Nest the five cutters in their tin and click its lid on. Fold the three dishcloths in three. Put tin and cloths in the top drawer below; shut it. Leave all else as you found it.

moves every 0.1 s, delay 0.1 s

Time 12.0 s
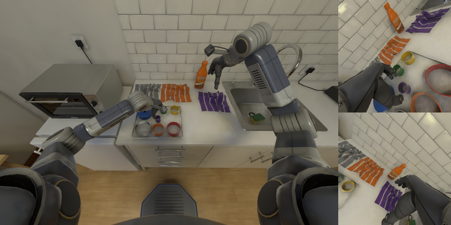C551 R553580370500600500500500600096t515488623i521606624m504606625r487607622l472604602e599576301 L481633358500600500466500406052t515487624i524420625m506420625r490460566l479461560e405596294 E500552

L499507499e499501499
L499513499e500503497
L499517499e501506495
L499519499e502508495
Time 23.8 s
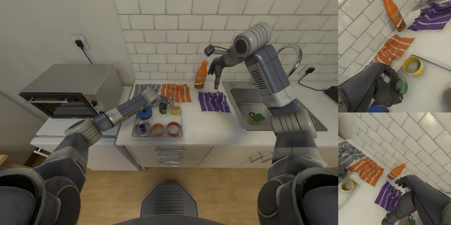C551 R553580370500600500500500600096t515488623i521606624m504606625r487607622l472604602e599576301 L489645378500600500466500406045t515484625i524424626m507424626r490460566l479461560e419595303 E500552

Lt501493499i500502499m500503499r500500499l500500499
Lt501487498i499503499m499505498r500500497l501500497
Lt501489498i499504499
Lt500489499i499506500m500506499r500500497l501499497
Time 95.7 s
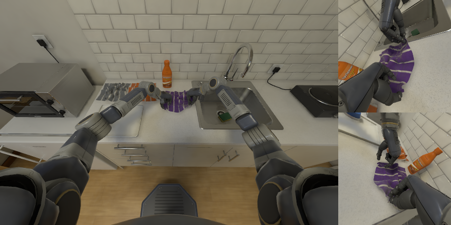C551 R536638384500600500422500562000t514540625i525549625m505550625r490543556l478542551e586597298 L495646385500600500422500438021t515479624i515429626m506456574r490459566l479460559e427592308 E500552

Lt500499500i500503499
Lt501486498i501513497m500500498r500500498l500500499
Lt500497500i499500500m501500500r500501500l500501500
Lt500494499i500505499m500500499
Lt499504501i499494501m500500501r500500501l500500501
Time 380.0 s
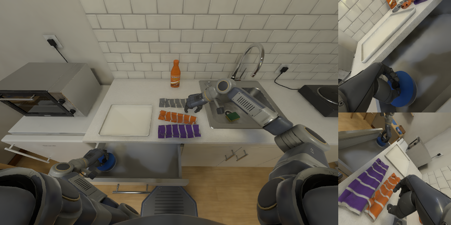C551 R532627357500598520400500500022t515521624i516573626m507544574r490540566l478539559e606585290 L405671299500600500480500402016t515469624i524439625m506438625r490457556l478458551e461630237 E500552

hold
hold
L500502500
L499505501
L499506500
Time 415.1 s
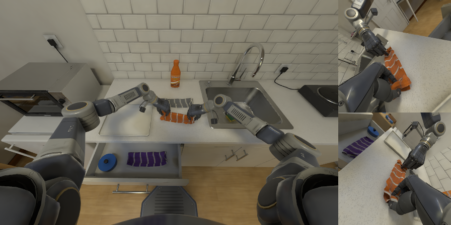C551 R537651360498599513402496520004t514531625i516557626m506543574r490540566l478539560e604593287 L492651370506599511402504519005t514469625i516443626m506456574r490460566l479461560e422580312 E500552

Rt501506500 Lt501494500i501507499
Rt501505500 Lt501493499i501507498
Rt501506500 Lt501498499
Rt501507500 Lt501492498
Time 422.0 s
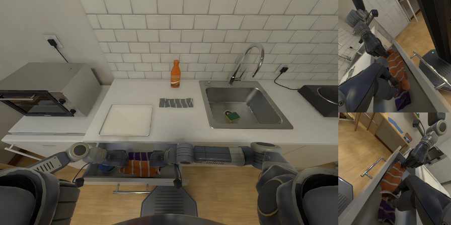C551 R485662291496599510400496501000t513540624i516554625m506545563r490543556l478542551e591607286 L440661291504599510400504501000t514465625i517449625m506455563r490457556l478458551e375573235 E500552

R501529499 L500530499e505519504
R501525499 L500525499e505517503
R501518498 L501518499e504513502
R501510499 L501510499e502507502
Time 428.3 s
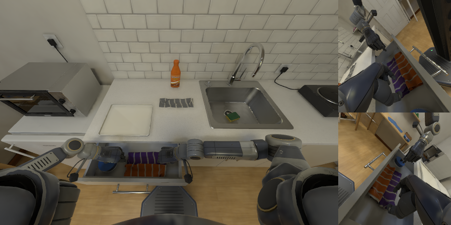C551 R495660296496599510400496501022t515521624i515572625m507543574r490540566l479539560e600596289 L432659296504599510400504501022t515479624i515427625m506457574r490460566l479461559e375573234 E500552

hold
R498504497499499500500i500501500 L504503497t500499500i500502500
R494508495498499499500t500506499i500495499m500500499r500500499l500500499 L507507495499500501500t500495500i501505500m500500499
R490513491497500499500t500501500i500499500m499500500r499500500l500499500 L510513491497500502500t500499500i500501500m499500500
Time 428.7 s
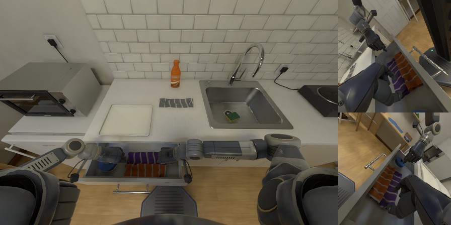C551 R495661295497600509400496500022t515521624i515573625m507543574r490540566l479539560e599596290 L433660295504599509400504501021t515478624i515428625m506457574r490460566l479461559e375572234 E500552

R487518489497501498500t501507499i501493499m500500499r500500499l500500499 L513518488496500502500t500493499i500506499m500500499r500500499l500500499
R487520488497500498500t500498501i500502501m500500501r500500501l500500501 L514520488496500502500t500502500i500499500m500500501r499500500l500500501
R489521488497500499500t500506499i500494499m500500499r500500499l501500499 L512521488497500502500r500500501l500500501e501509512
R492523489497500499500t499497501i499503501m500500501r500500501l501500501 L509523489497500501500i500497501r500500501e502511510
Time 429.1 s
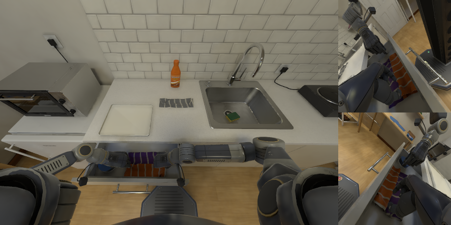C551 R489669290499600504400499501016t515525624i516569625m506543574r490540566l478539559e593602290 L438669291501600504400501500016t515475624i515431625m506457574r490460566l479461560e375576238 E500552

R494523491497500500500 L508523491
R496518494 L505518493499500500500
R498512495499500500500t500498500i500501500 L503512495499500500500l500500499
R500506497 L502505497
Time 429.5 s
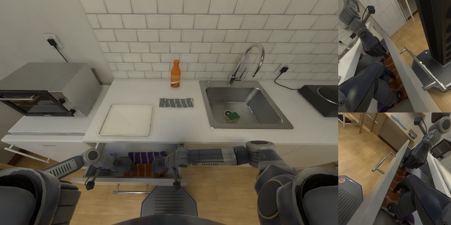C551 R486678287500600500400500501019t515523625i515571626m506543574r490540566l479539560e588607288 L441678287501600501400501500020t515477624i515428626m506457575r490460567l479461560e377581241 E500552

L501501499
hold
hold
R501504499 L501504499
R501509499 L501510499
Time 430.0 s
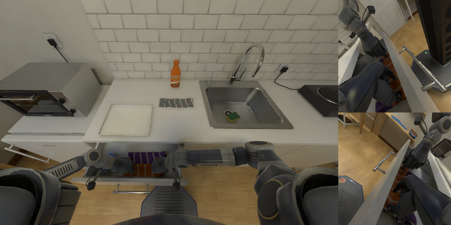C551 R486679287500600500400500501020t515522624i515571626m506543574r490540566l479539560e588608288 L441679287501600500400501500020t515478624i515428626m506457575r490460567l478461559e377582241 E500552

R500512499 L501512499
R501512499 L500512499
R501510499 L501511499
R500508499 L501509499
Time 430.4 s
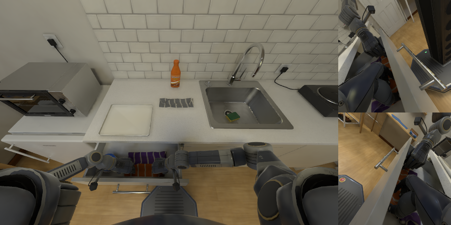C551 R486684287500600500400500501020t515522624i515571626m506543574r490540566l479539560e587609288 L441684287501600500400501501020t515478624i515428626m506457575r490460567l478461559e379586241 E500552

R501507499 L501506500
R501505499 L500504500
R501503499 L500504499500500501500
R501504499t501500500
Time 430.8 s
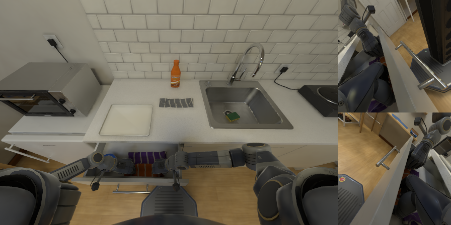C551 R486687287500600500400500501019t515523624i515571625m506543574r490540566l479539560e586610287 L441686287501600500400501500020t515478624i515429626m506457575r490460567l478461559e379588242 E500552

hold
Li499500500
hold
Rt502500501 Lt499499501
Rt502504500i500496500 L500504500t500497501i500504500
R500504500t501505500i500495500 Lt500496500i500505500
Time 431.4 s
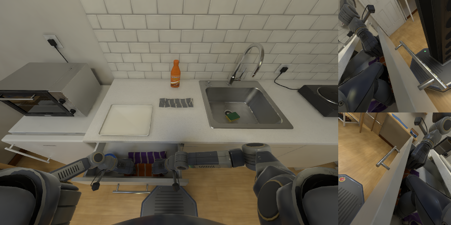C551 R486687287500600500400500501020t514522624i515571625m506543574r490540566l479539560e585610288 L441687287500600500400500500020t515478624i515429625m506457575r490460567l478461559e379588243 E500552

Rt501505500i500495500 L501504500t500494500i500505500
R500504500t501505500i500494500 Li500506500
R500504500t501505500i501494500 L501505499t500494500i500506500
R499504500t501505500i501493500 L502505499t500499500i500507500
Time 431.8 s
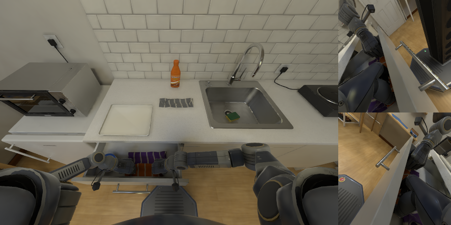C551 R485687287500600500400500501014t514526624i515567626m506543574r490540566l479539560e585610288 L442686287499600500400499500016t515476625i515433626m506457575r490460567l478461559e379588243 E500552

Rt501505500i501492499 Li501508499e501502503
R500504500t500505500i500492499 L501505500i501508499
R500504500t500505500i500492500 L501505500i501508499
R500504500t500506500i501493500 L501505499
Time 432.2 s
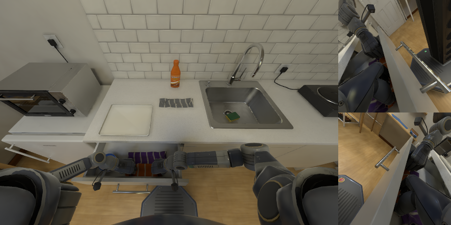C551 R485687287500600500400500501009t515529625i515562626m506543574r490540566l479539560e584611288 L442687287499600500400499500015t515477625i515439626m506457575r490460567l478461559e379588244 E500552

R500504500t500506500i501491499 L501505499i501507500
R500505500t501507500i501495499 L501505499t501492498i501506498m500500499r500500499
R500505500t501507500 L501505499t501483497i502514495m500500497r500500497l501500498
Rt501508498i502490497l500500499 Lt502476494i504520491
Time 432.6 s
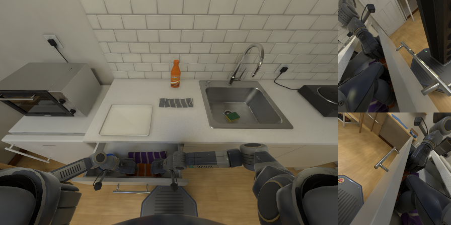C551 R484687287499600500400499501003t514532625i516557627m506543574r490540566l479539560e584611288 L443686287500600500400500500012t515477625i516444626m506457574r490460566l478461559e379588245 E500552

R501505499t502515495i503482494m500500497r500500497l500500498 Lt502479494i503518492m500500497r500500497l501499497
R501505499t502522491i504474490l500500497 Lm500500497r500500497
Rt502522491i504473489m500500497r500500497 Li502515493m500500497r500500497l500500498
Rm500500497r500500497l501501497 Lm500500497r500500497l500500498
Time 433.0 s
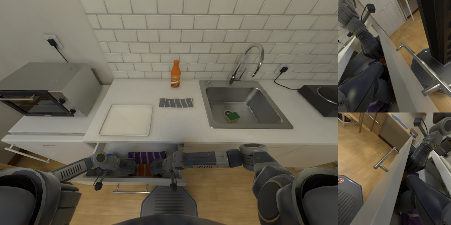C551 R483687287499600500400499501000t516538624i517554626m506543572r490540564l479539558e583611287 L444687287500600500400500500000t516465622i522451624m506457570r490460562l479460556e379588245 E500552

Rm500500497r500500497 Lt502486496i500516493m500500497r500500497l500500498
Rm500500497r500500497l501501498 Lm500500497l500499498
Rm500500497r500500497l500500498 Lt503485495m500500497r500499497l500499498
Rm500500497l500500498 Lt503484495i503517493m500500497l500499498
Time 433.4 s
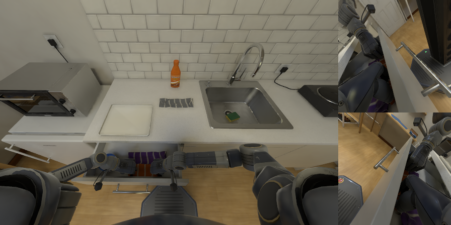C551 R483687287499600500400499501000t516538624i517554626m506543568r490540560l479540555e583611287 L444687287500600500400500501000t514465623i517450624m506457566r490460559l479460553e379588245 E500552

R503503499m500500497r500501497l500500498 L498503500m500499498l500499498
R503502500m500500497l500501498 L498501500i503518492m500499498r500499499
R502499500m500501498 L498498500t503482494i503518492m500499499
R502494501m500501498r500501499l500501499 L498494501r499499499
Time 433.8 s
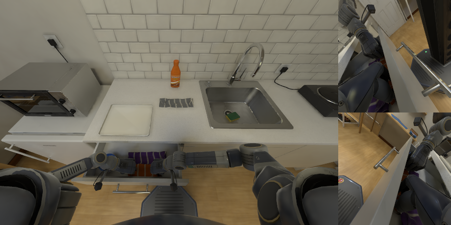C551 R483686287499600500400499501000t516538624i518554626m506543564r490541557l479541552e584611287 L444686287500600500400500500000t514466623i518451625m506456563r490459557l478459551e379588245 E500552

R502491502501500500500m500501499l500501499 L499491502501500500500t503481494r499499499
R502490502502500500500m500501499r499501499 L500489502502500500500i503519491r500498499
R502489502502500500500r499501499 L500489502502500500500
R502489503503500500500r499502499 L499489503502500500500t504481493
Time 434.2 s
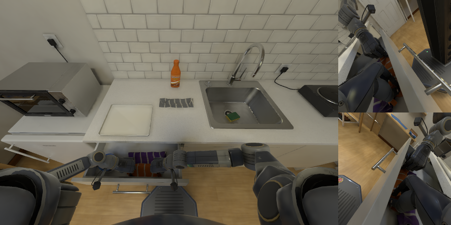C551 R484682288499600502400499501000t516538624i518553626m506545563r490542556l478542551e585610287 L444682288500600502400500501000t514465624i518451625m506455563r490457556l478458551e378586243 E500552

R502491503 L499491503502500500500i503520490
R501494502502500499500r500501500 L500494502502500500500
R501496501 L499496501
R501498500 L499498500501500501500t503481493
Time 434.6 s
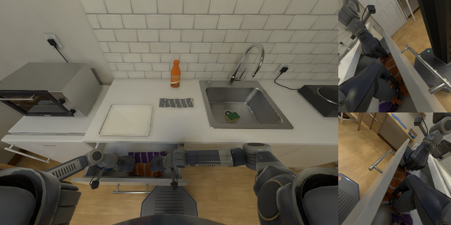C551 R484679289500600505400500501000t516538624i518553626m506545562r490543556l478542551e586610287 L444679289501600504400501501000t514465624i517450625m506455563r490457556l478458551e378584242 E500552

hold
hold
R502499501501500500500 L499498501501500500500
R502497503502500500500 L499496504502500500500
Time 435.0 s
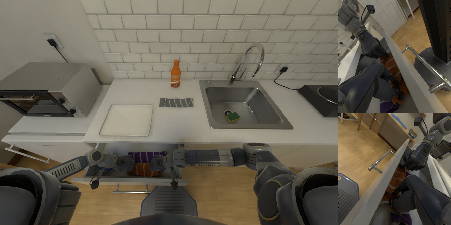C551 R484679290500600505400500501000t516538624i518553626m506545562r490543556l478542551e586610287 L444679290500600505400500501000t514465624i517450625m506455563r490457556l478458551e378583242 E500552

R502494506504500500500 L499494507504500501500
R503493509505500500500 L498493509505500501500
R503493510505500500500 L498492511506500500500e499496499
R503493511506500499500 L498493512506499500500
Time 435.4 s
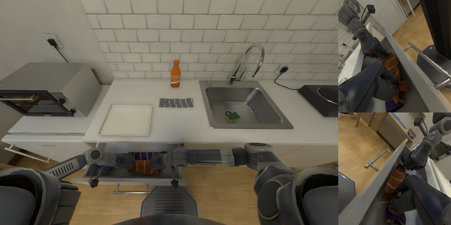C551 R484676293499599511400499501000t516538624i518554626m506545562r490543556l478542551e587609287 L443676294500599511400500501000t513465624i517450625m506455563r490457556l478458551e377583241 E500552

R503495512507500499500 L498496512506500500500
R503498513507500500500 L498498513507500501500
R503501513507500500500 L498500514507500501500
R503502513506500499500 L499501514507500500500
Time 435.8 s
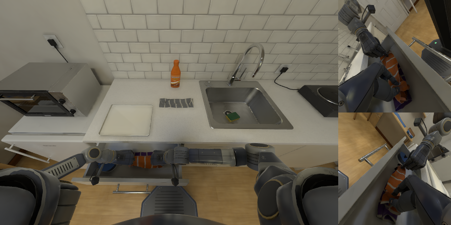C551 R485674299499598520400499501000t516538624i518554626m506545562r490543556l478542551e587609287 L443674299501598519400500501000t513465624i517450625m506455563r490457556l478458551e377583241 E500552

R503504513505500499500 L498503513506499500500
R502506512505500499500 L498505512505499501500
R502505509 L498505510
R503503506502500500500 L498503507502500501500
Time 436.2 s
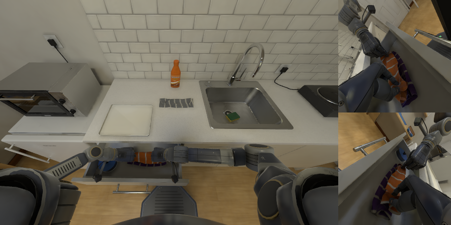C551 R485676305500596528400500501000t516538624i518554626m506545562r490543556l478542551e587610286 L443676306501596528400501501000t513464624i517450625m506455563r490457556l478458551e379587240 E500552

R503502504
hold
hold
hold
R502498497 L498498497
